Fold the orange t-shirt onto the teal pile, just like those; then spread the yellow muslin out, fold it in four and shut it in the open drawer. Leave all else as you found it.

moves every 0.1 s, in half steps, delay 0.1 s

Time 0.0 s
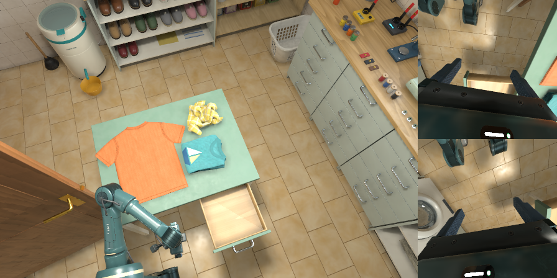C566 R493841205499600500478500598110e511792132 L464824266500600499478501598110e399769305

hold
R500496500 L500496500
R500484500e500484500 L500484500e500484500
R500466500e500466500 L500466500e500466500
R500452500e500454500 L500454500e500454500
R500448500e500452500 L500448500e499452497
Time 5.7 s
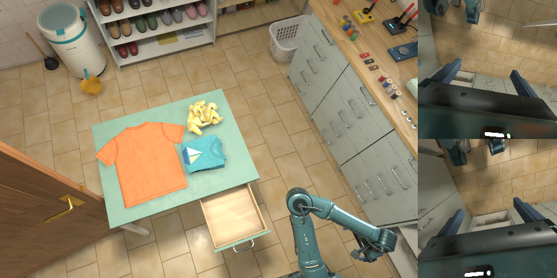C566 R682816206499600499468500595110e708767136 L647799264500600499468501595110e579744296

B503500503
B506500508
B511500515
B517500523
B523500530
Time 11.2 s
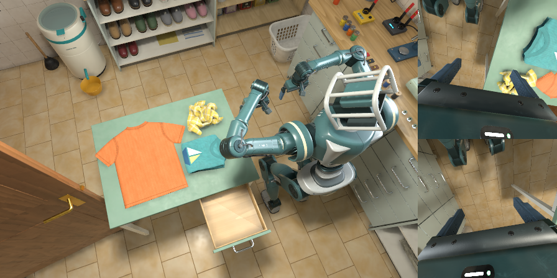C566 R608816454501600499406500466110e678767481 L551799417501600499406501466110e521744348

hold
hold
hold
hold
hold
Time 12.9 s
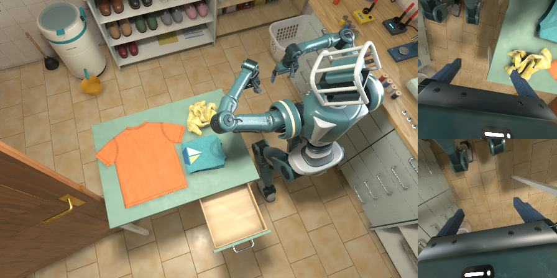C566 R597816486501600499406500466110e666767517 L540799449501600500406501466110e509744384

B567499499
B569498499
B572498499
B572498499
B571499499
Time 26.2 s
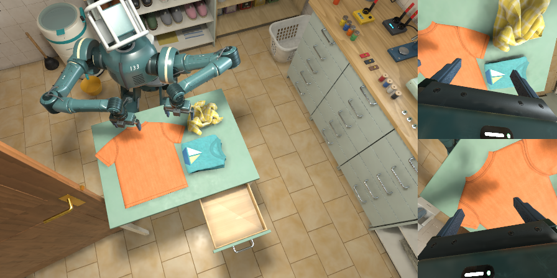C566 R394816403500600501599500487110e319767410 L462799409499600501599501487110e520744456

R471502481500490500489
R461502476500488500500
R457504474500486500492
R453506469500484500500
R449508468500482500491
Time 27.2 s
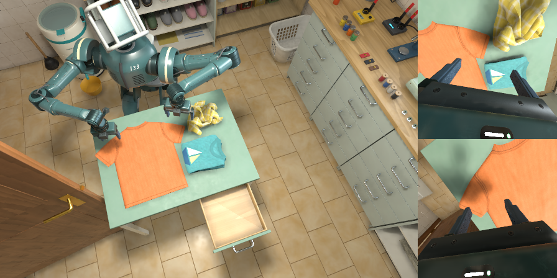C566 R370820387500600500599500517066e301772417 L462799409499600501599501487110e520744456

R454522468499484502489
R455528470499488502500
R460532473500490500490
R465536476500490500500
R469536477500490500494
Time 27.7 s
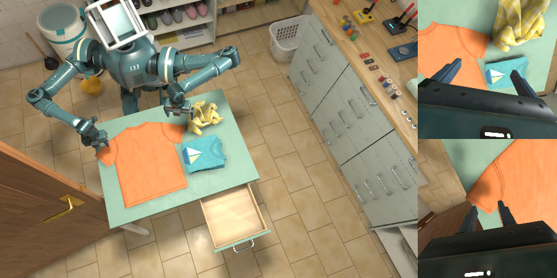C566 R359828379500600500596500529046e296777420 L462799409499600501599501487110e520744456

R474534480500492500500
R480526483499494502500
R488516492
hold
R500500500
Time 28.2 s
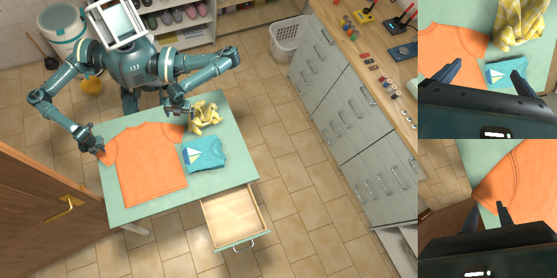C566 R354834376500600500594500533040e294779421 L462799409499600501599501487110e520744456

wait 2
L501500498
L504500493498496504500
L507500486496490507500
L511502479496486512500e512524508
L515504470495482513500e513530509
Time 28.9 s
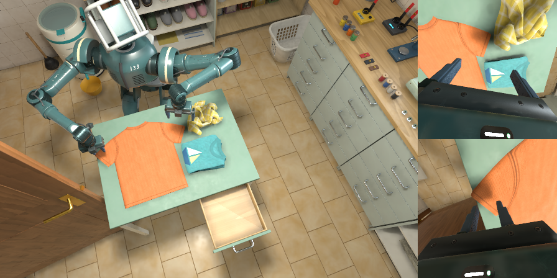C566 R355834376500600500594500533040e294779421 L463799407494600499600506493110e522747457

L517506462494478517500e516540508
L520510456493474519500e521552508
L523514451494472521500e519560503
L523522446495472524500e516568499
L521530441496470525500e513574493
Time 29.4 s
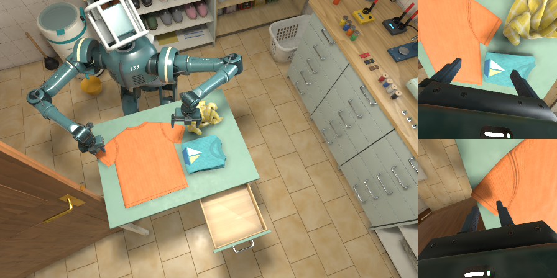C566 R355834376500600500594500533040e294779421 L469803394477597490596524516110e527762458

L516538437498470526500e508582484
L509546433500472527500e503588477
L498556429503474526500e495588466
L481564427506476523500e485582454
L463568423506480519500e474576440
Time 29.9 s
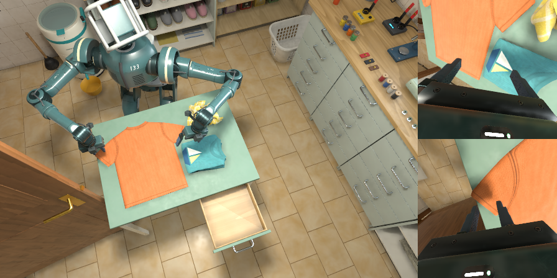C566 R355834376500600500594500533040e294779421 L469816376458589484580545540110e526785450

L447572424508484515500e465570433
L429572424508488511500e452564422
L415570425506492505500e442552415
L402564428504496500500e435534411
L394556435501500494500e427520409
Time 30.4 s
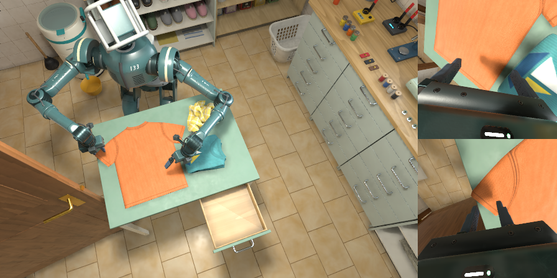C566 R355834376499600500594500533040e294779421 L449835356452587486572548550110e512800428

L393546441498504486500e420506410
L396540445495508479500e417492416
L399532447488510476500e415480421
L407524449483512471500e414472432
L420524450481512470500e415468441
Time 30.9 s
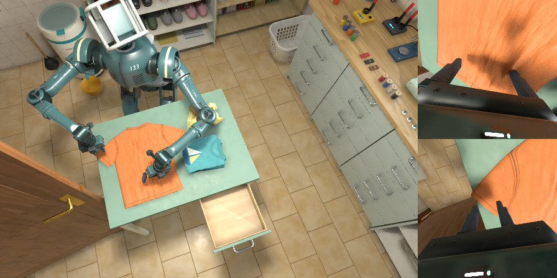C566 R355834376500600500594500533040e294779421 L421844341470594483584535541110e489797406

L431516450477512470500e421468453
L440506450472512470500e425466462
L449494450470512471500e430460469
L459478452472512472500e438456477
L469468455472510475500e446460484
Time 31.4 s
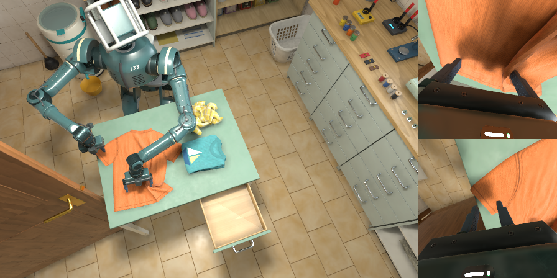C566 R354834376499600500594500533040e294779421 L406843328495593463596515525110e468786395

L472464457473508478500e450462488
L478466464477506479500e455468491
L483468471480506483500e462470492
L488474478485506486500e475474496
L492478485489504490500
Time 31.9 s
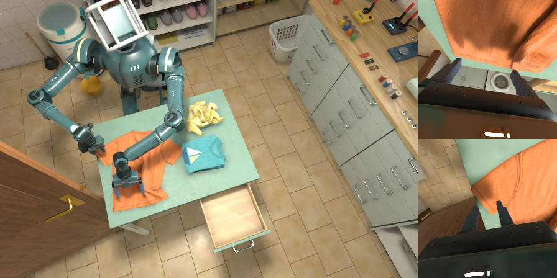C566 R355834376500600500594500533040e294779421 L401834318508583444599502517110e457777393

L495490493494502495500
hold
hold
R502498501 L500498500499500502495
R514488512498500499500 L507492504
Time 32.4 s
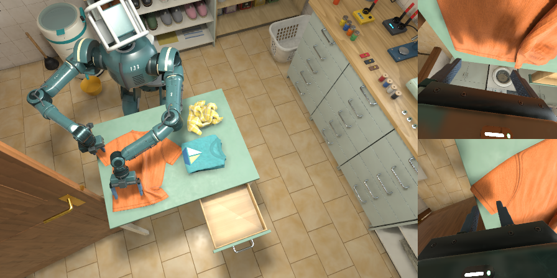C566 R355834376500600500594500533040e294779421 L400833317509581442599500516107e456776393

R529478522495500497500 L516484508502500501491
R541470530493500496500 L523476512
R548468533495500497500 L525474513503500499491
R553468536495500497500 L529476514
R559470539492500498500 L531476514504500502490
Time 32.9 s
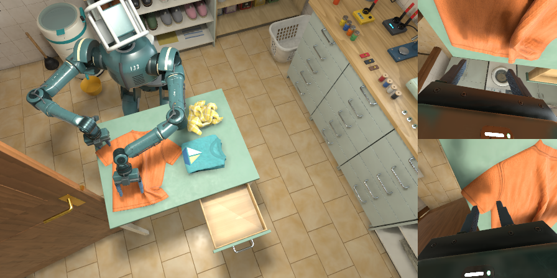C566 R365826384502600495594500533040e297776419 L406827320509582443599500515089e463773394

R565474540490500497500 L537482515
R570478538491500495500 L540488514503500499491
R575486533493500496500e548482477 L541496512504500500500
R579494531493500496500 L541498512504500500492
R581500530493500496500 L544502511504502500500
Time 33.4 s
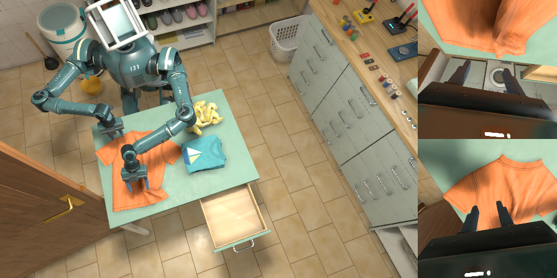C566 R385822394504599487595500533040e308772414 L416824324509584446599500516064e474771396

R580502527493500496500 L546504507504502500493
R580506527493500496500 L546506506
R580510527493500496500 L546506506504502502493
R579512526495500497500 L545508505
R572516525495500497500 L544510502503502499494
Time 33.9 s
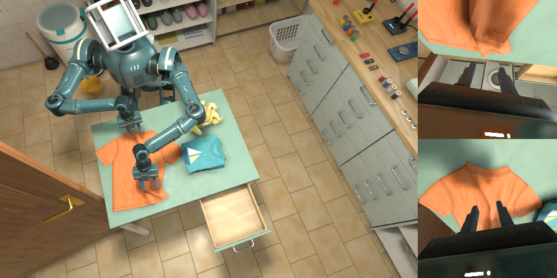C566 R406823401507598480595500533040e327772409 L429825326507585448599500514050e485771400

R567518523495500497500 L540514500503502499500
R562520520495498497500 L538514499504500500496
R554520518 L534512499
R544518515496500498500 L530510499502500501500
R525510508 L516508499
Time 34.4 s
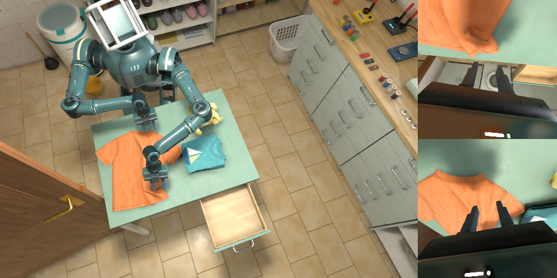C566 R422828407508597476594500533040e343774408 L439829326507587450599500513040e491773404

hold
R500500500
hold
R501500498
R506504492 L500504496
R514508485 L499510488
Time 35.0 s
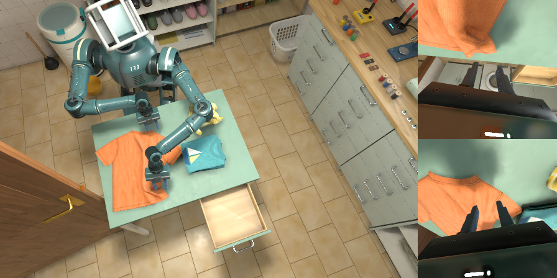C566 R423829407509597476594500533040e344774408 L439829325506587450599500513040e491773404

R521512481 L500518487
R522514480 L498520486
R522518478 L499520484
R522522480 L499522484
R521524481 L499526488
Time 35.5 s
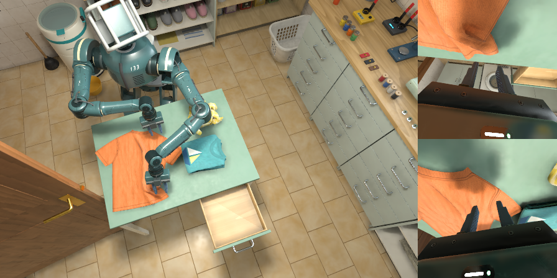C566 R429833402509597476594500533040e349776409 L439834321506587451599500513040e488776402

R517526484 L500526491
R513528488 L502526492
R509528491 L503526495
R507528495 L499524497
R505528498 L499522497
